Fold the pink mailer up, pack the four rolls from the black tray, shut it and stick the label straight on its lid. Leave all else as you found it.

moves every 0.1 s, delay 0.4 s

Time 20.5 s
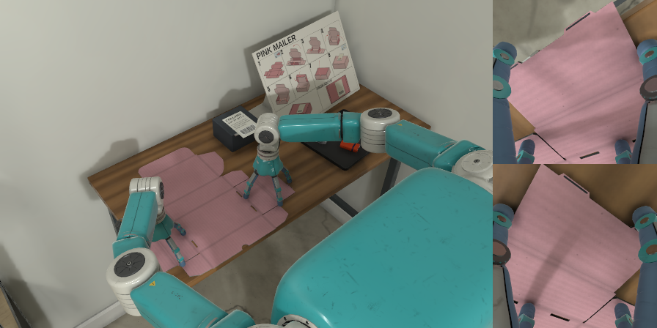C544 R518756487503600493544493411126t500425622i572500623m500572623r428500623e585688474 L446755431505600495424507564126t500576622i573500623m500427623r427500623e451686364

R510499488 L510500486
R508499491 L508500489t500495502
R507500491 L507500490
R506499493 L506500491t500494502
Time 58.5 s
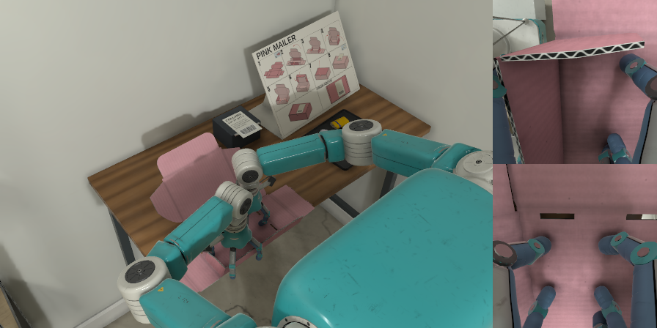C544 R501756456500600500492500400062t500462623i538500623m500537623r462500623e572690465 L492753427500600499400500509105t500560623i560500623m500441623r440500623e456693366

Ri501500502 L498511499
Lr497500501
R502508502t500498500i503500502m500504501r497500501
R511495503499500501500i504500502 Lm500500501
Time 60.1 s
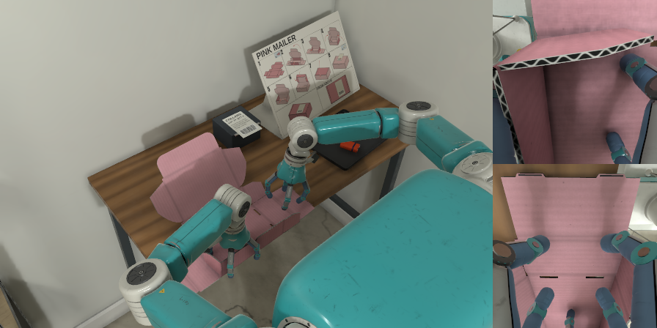C544 R530746472483597486493484401066t500461623i540500624m500540623r460500623e611687480 L491755429499600503400499509106t500560623i559500624m500440624r443500623e456694365

R478514479 Li500500499
R474509496 Lr490500499
R482502513 Lr489500499
R484499519 Li501500500
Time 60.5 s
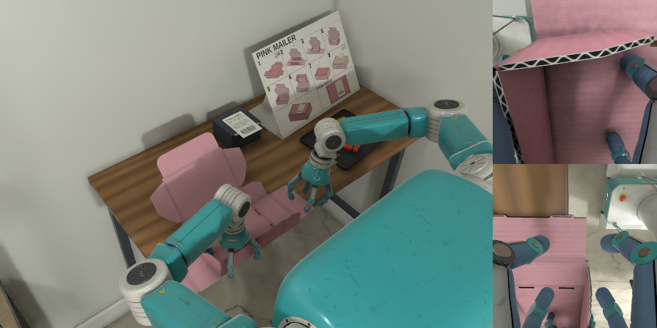C544 R544747467479597484493482402066t500461623i540500624m500540623r460500623e626686480 L491755429499600503400499509106t500560623i559500624m500440623r443500623e456694365

R479499517 Lr489500499
R474498512
R472499506 Lr489500498
R474499499 Lr492500499
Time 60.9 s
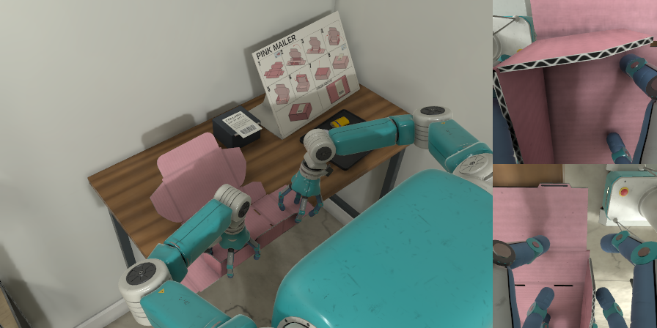C544 R536751464480597484493482402066t500461623i540500624m500540623r460500623e618690479 L491756429499600503400499509106t500560623i559500623m500440623r442500623e456694365

R477499494m500499500 Lr497500499
R480499489 Lr500500501
R483500485 Lr502500500
R487500483 Lt500499502r503500501
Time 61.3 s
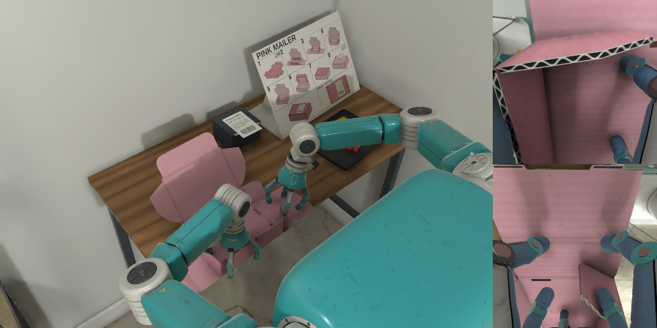C544 R526750468480597483494482402066t500461623i540500624m500540623r460500623e608690479 L491756429498600503400498509106t500560623i560500623m500440623r434500623e456694366

R492500483e490499498 L499510498497500497500r505500501
R496501485m500502500 Lt500497501i494500501m500506501r507500502
R498500487 Lt500493501i488500501m500512501r513500503
R499500493
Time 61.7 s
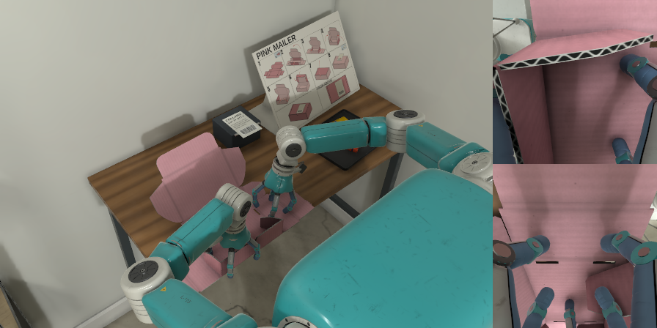C544 R517750464480597483494482402064t500461623i540500624m500538623r460500623e600692477 L491756429497600502400497509106t500560622i560500623m500440623r433500622e457694366

Rm500502500 Li492500501r514500503
Rm500502500 Lt500492501i495500500m500505500r515500503
Rm500502500 Lt500493501i499500500m500501500r512500502
R500500500m500502500 Lt500495501i501500500m500499500r511500502
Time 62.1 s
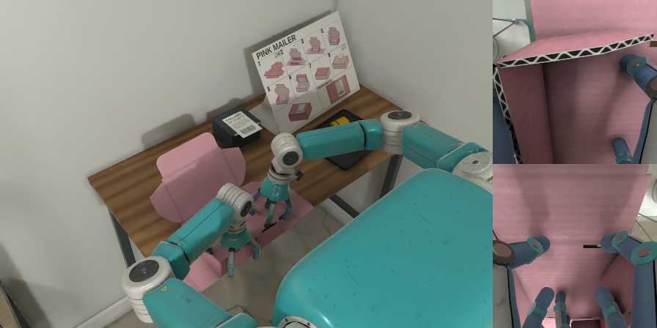C544 R515750457480597484493482402065t500461623i540500624m500538623r460500623e597692476 L491756429497600502400496509102t500560623i556500623m500445623r433500622e457694366

Lt500496501i502500500m500498500r509500502
R504499509m500502500 Lt500497501i503500500m500497500r508500502
R512499524 Lm500497500r507500502
R520497535 Li502500500
R523495537 Li502500500
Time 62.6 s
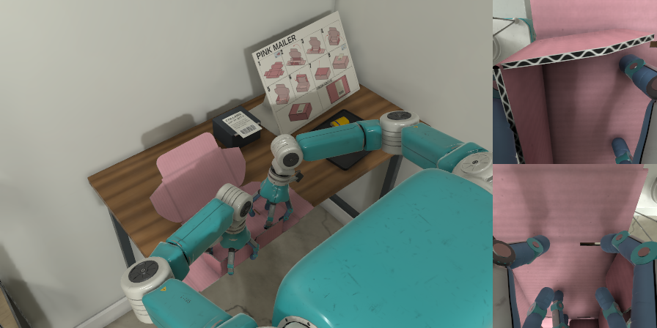C544 R515750457480597484493482402065t500461623i540500624m500539623r460500623e597692476 L491756429497600502400497508096t500559623i551500624m500449624r433500622e457694366

R525492537m500499500 Lt500498501m500499500r506500502
R526490533
R519491534 Lm500499500
R503496536
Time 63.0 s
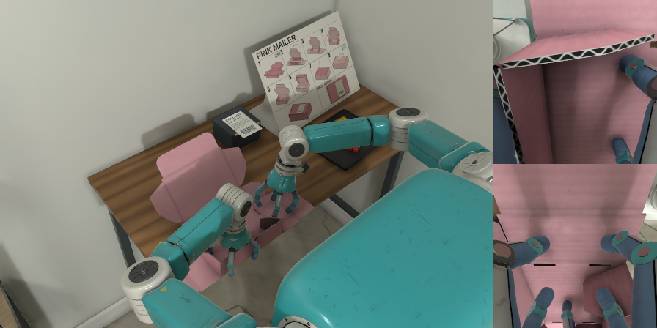C544 R521750467480597484493482402067t500461623i540500624m500541623r460500623e602690478 L491756429497600502400497508100t500559623i554500624m500446623r433500622e457694366

R487501537
R476504535
R471507525
R467512509
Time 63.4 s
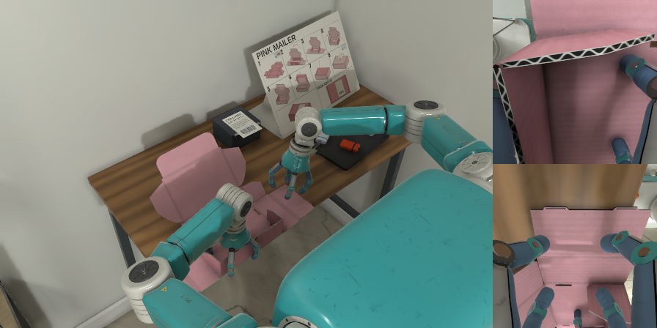C544 R531746482480597483493482402066t500461623i540500624m500540623r460500623e612686480 L491756429497600502400497508101t500560623i555500624m500446623r433500622e457694366

R475513491
R491511475
R507506470
R514498476e523499506
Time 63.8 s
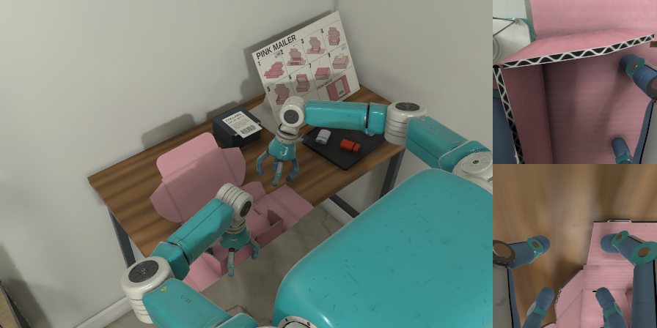C544 R521749494480596483493481402066t500461623i540500624m500540623r460500623e600687479 L491756429497600502400497508101t500560623i555500624m500445623r433500622e457694366

R515493480
R513492480
R507492478
R502492475
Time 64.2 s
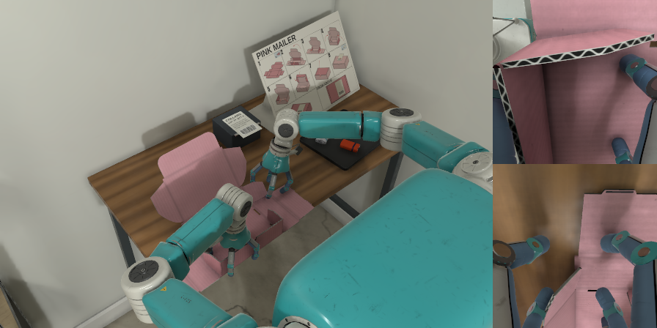C544 R518752484480597484493482402066t500461623i540500624m500540623r460500623e597690477 L491756429497600502400497508101t500560623i555500624m500445623r433500622e457694366

R495493476
R489494480r501500500
R483495484
R480497489
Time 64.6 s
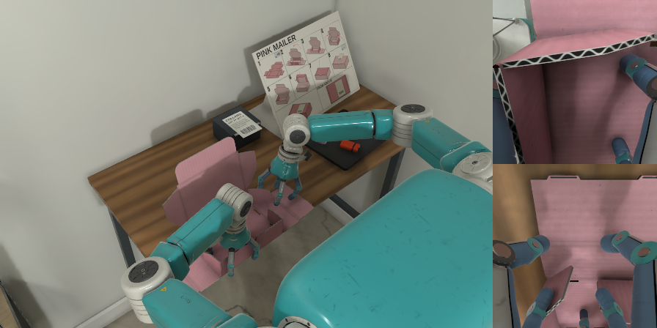C544 R523749475480597484493482402066t500461623i540500624m500540623r460500623e605688479 L491756429497600502400497508101t500560623i555500624m500445623r433500622e457694366

R478500492
R479502496
R481503499r499500500
R483504502
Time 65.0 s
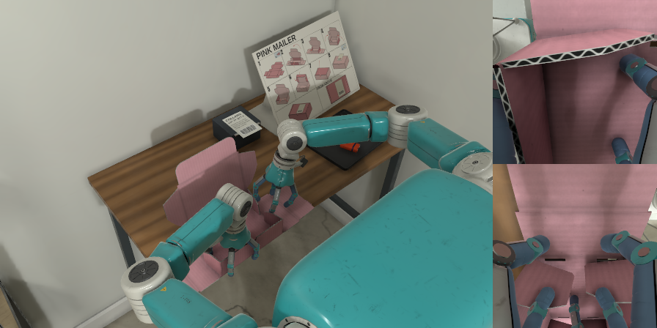C544 R518747467480597484493482402066t500461623i540500624m500540623r461500623e602689479 L491756429497600502400497508101t500560623i555500624m500445623r433500622e457694366

R488504502
hold
hold
Rr498500500
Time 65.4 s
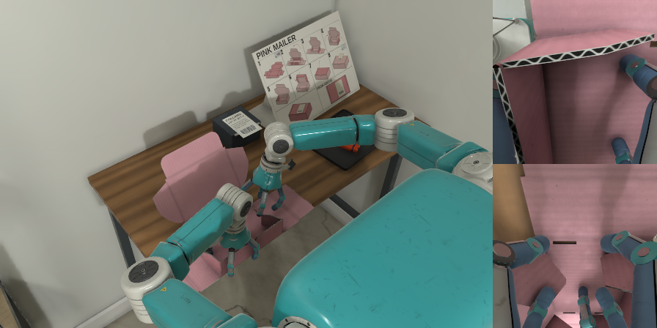C544 R510748465480597483493482402066t500461623i540500624m500539623r461500623e593689476 L491756429497600502400497508101t500560623i555500624m500445623r433500622e457694366

hold
hold
hold
R498500502
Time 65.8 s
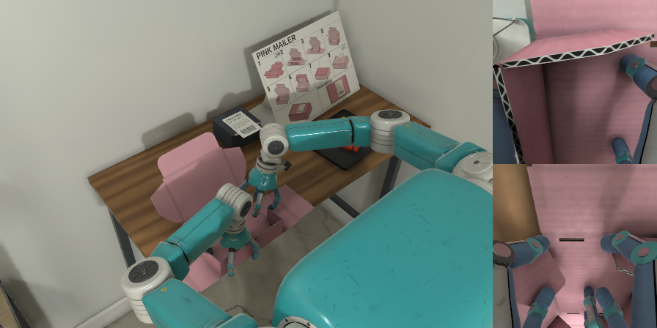C544 R508749466480597484493482402066t500461623i540500624m500539623r461500623e590690475 L491756429497600502400497508101t500560623i555500624m500445623r433500622e457694366

R498501503
hold
hold
R506483506t500497500i502500499m500503500r496500500
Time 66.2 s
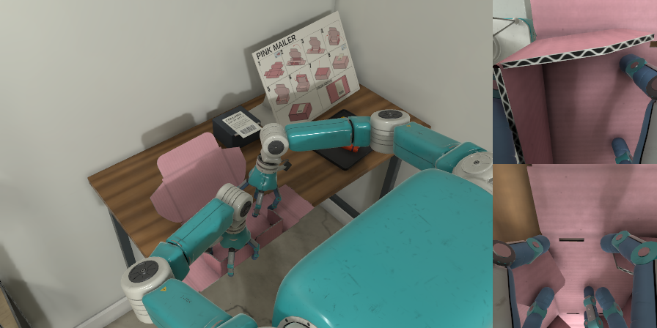C544 R508749466480597484493482402066t500461623i540500624m500539623r460500623e590690475 L491756429497600502400497508101t500560623i555500624m500445623r433500622e457694366

R514469513t500495500i505500499m500505500r493500500
R524470519t500495500r492500500
R531483521501500500500i503500500r497500500
R536492521505500501500
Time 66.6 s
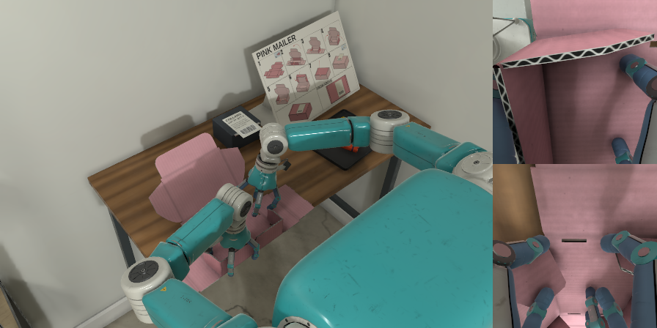C544 R508748466480597483493482402066t500461623i540500624m500539623r460500623e590690475 L491756429497600502400497508101t500560623i555500624m500445623r433500622e457694366

R537496517509501502500r502500500e541490508
R538502505513502503500
R536507493515502504500
R534512483516502504500
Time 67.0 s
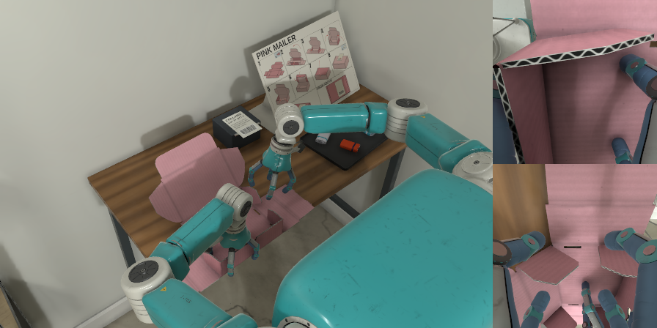C544 R519738474479597485493484402075t500456623i544500623m500544623r454500623e600684480 L491756429497600502400497508101t500560623i555500624m500445623r433500622e457694366

R532513478516502504500
R531514475516502504500
R531514476516502504500
R530514476517502504500
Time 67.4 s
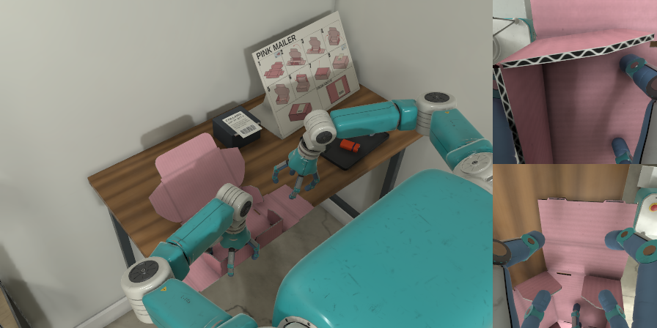C544 R535739476474596506491504400076t500455623i545500623m500544623r455500623e618681482 L491756429497600502400497508101t500560623i555500624m500445623r433500622e457694366

R528515477516502504500
R522523480513501506500
R515533484510500507500
R509540490508500506500
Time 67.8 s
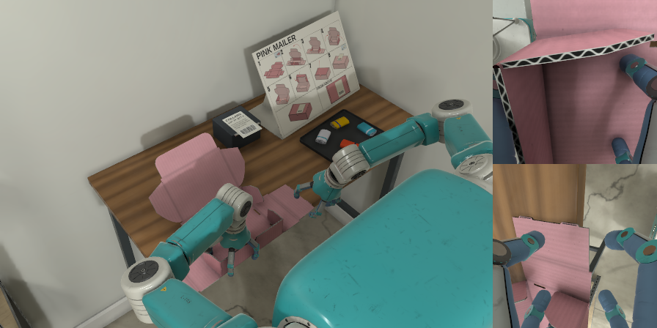C544 R548745466468590530487527405076t500455623i545500623m500544623r455500623e630685480 L491756429497600502400497508101t500560623i555500624m500445623r433500622e457694366

R503541497506500505500
R498542503
R493538509501500501500
R483524519
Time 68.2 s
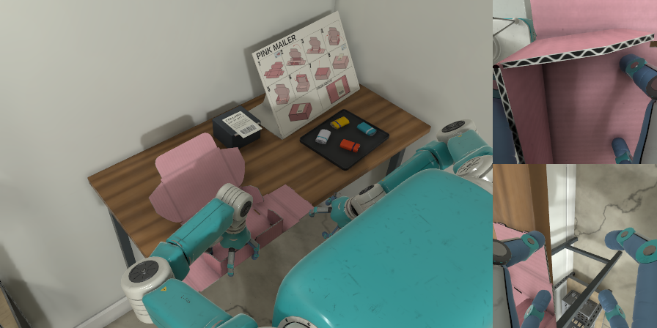C544 R557756457461580546483542411076t500455623i545500623m500544623r455500623e636697474 L491756429497600502400497508101t500560623i555500624m500445623r433500622e457694366

R477508526
R483500519
R494499508
hold
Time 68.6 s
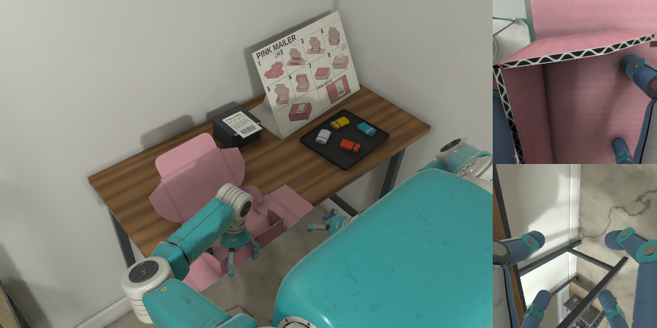C544 R556773459458577549481546413076t500455623i545500623m500544623r455500623e638707468 L491756429497600502400497508101t500560623i555500624m500445623r433500622e457694366

hold
R499490501
R499480500
R498475500499499501500
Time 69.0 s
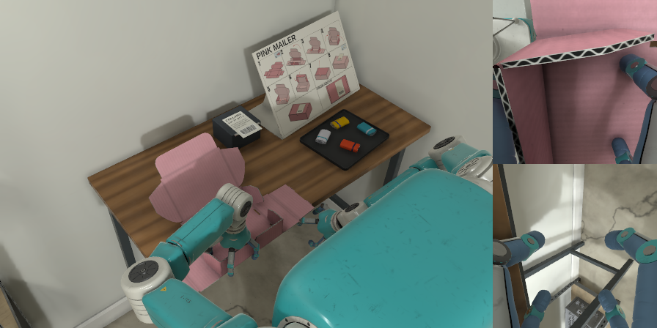C544 R550774466458577549481546413076t500455623i545500623m500544623r455500623e633707469 L491756429497600502400497508101t500560623i555500624m500445623r433500622e457694366

R497476501498497503500e504483509
R495477501496495505500r499500500
R493478501494493507500r498500500
R490478500493491508500
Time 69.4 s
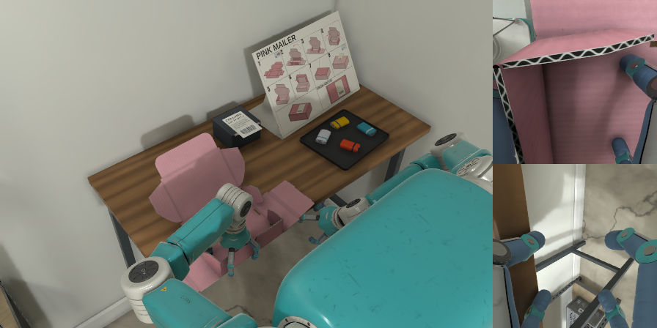C544 R550769465458577549481545413076t500455623i545500623m500544623r456500623e634705470 L491756429497600502400497508101t500560623i555500624m500445623r433500622e457694366

R488479497493491508500r497500500
R487480493495494506500
R487480491497497503500r496500500
R487480490
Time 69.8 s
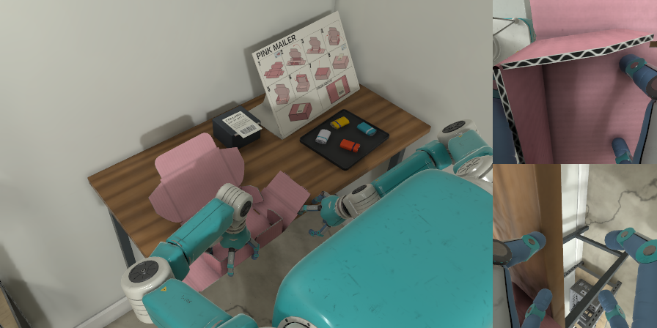C544 R548760465448576540486538409075t500456623i545500623m500544623r457500623e637697473 L491756429497600502400497508101t500560623i555500624m500445623r433500622e457694366

R486481490
R486482490495500496500
R487481490491500492500
R488482492490500491500
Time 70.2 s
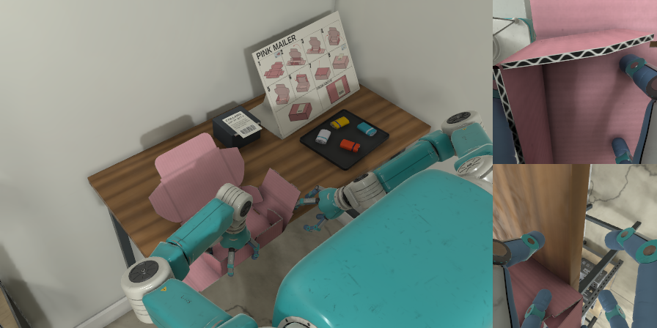C544 R543751462440574531490532406076t500455623i545500623m500544623r456500623e638692475 L491756429497600502400497508101t500560623i555500624m500445623r433500622e457694366

R488482495490500491500
R488480496493499494500r498500499
R487478495
R486487493
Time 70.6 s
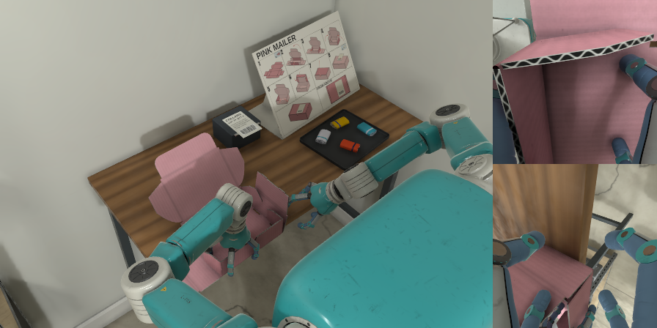C544 R537743457445580525492524403076t500455623i545500623m500544623r455500623e630689479 L491756429497600502400497508101t500560623i555500624m500445623r433500622e457694366

R484497490
R484505488
R485508489r498500501
R487510491
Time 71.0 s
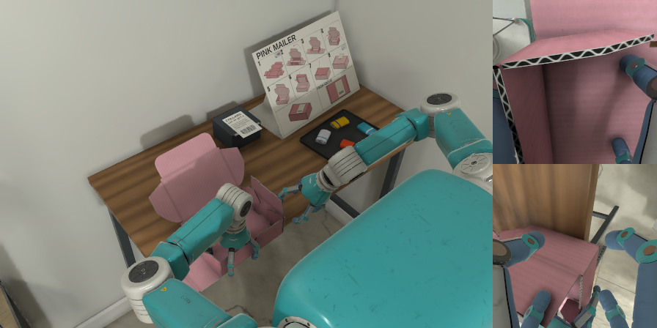C544 R533735455451585518494517402076t500455623i545500623m500544623r455500623e622682482 L491756429497600502400497508101t500560623i555500624m500445623r433500622e457694366

R489512494500500500500
R489512498r496500501
R489511502r496500501
R492507503
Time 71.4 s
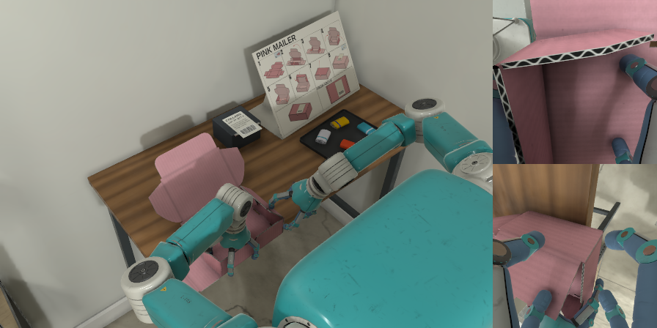C544 R526738450451585518494517402076t500455623i545500623m500544623r457500622e613685481 L491756429497600502400497508101t500560623i555500624m500445623r433500622e457694366

R497504502
R499502501
hold
hold
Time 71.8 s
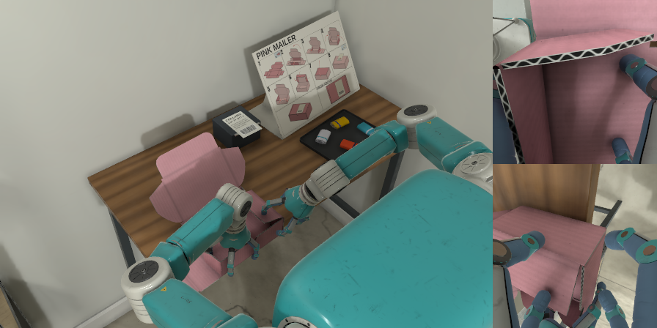C544 R522742449450585518494517402076t500455623i545500623m500544623r454500623e609689479 L491756429497600502400497508101t500560623i555500624m500445623r433500622e457694366

R497501504r500500501
R495501506 L499507496
R495501506r501500500 L502494493
Rr502500500 L505478490
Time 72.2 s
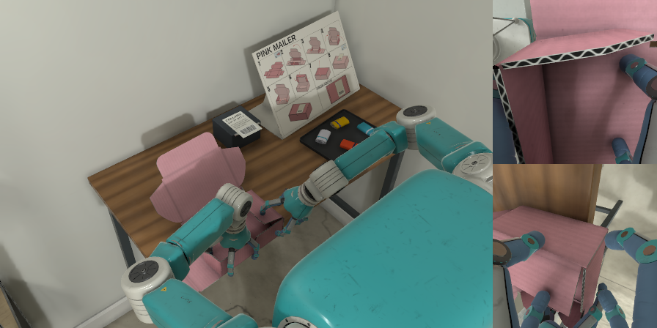C544 R522742449450585518494517402076t500455623i545500623m500544623r454500623e609690479 L491756429497600502400497508101t500560623i555500624m500445623r433500622e457694366

L506459492t500501500i504500500m500496500
Rr502500500 L504452494t500497500i497500500m500503500r504500500
Rr503500500 L497462497499500498500t500489500i490500500m500511500r511500500
L491477500498501497500m500511500r511500500
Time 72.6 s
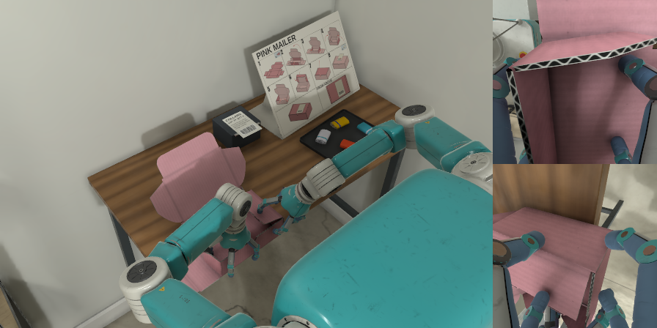C544 R520743451450585518494517402076t500455623i545500623m500544623r453500623e608689479 L492754428498600500400498509099t500558624i555500624m500445623r437500623e456694366

Rr504500499 L487486501497502497500t500491500i489500500m500511500r511500500
Rr505500499 L486488502497502497500t500495500i489500500m500511500r511500500
L485489503498501497500t500496500i488500500m500512500r511500500
Rr505500500 L484491505498501497500t500495500i488500500m500512500r512500500
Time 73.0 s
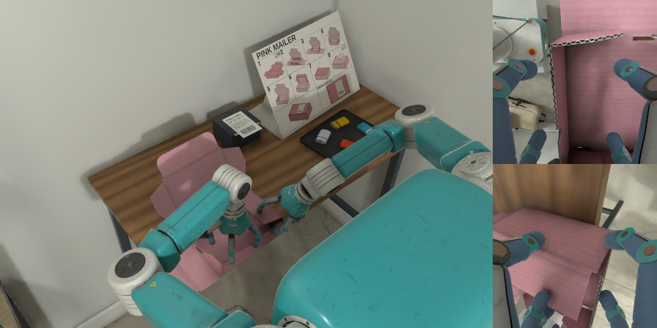C544 R520742451451585518494517402076t500455623i545500623m500545623r453500623e608689479 L492738426501600500400501509088t500552624i550500624m500450624r445500624e453686366

L484494506498501498500t500493499i487500499m500513499r512500499
L484496506498501498500t500488499i494500499m500506499r512500499
Rr505500500 L484497506498501497500t500488500i494500500m500506500r512500500
L483498507499501497500t500488500i496500500r505500500
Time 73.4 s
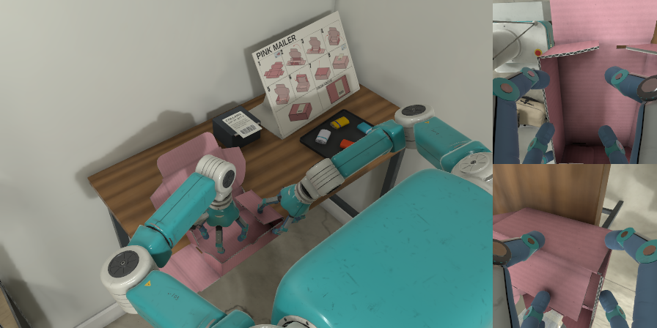C544 R520742451451585518494517402076t500455623i545500623m500545623r454500623e608689479 L486733427506600496401506511068t500544624i538500624m500463624r457500624e451683365

Rm500500501r505500501 L484499508499502498500t500495500m500503500r505500500
Rr506500501 L484499508498502498500m500502499
L484498507498501498500t500496499i492500498m500508498r509500498
L483498507498501497500t500498500i499500500m500501500r501500500
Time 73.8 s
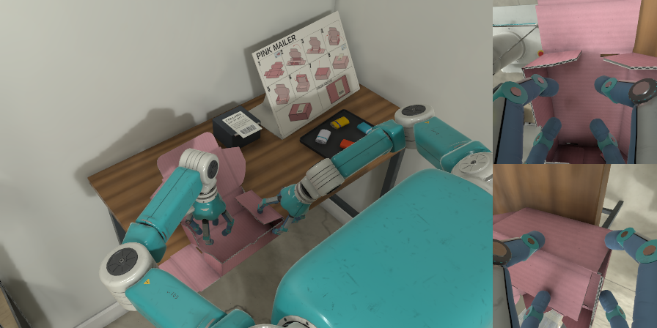C544 R520742451451585518494517402076t500455623i545500623m500545623r454500623e608689479 L478732430510599493401511512046t500532623i529500623m500472623r471500623e450682365

Rm500499500 L483499507498501497500t500496499i495500499m500504499r504500499
L484499507498501498500t500500501i503500501m500497501r497500501
L484499507499501498500
Rm500499499r506500499 L485500507499501498500
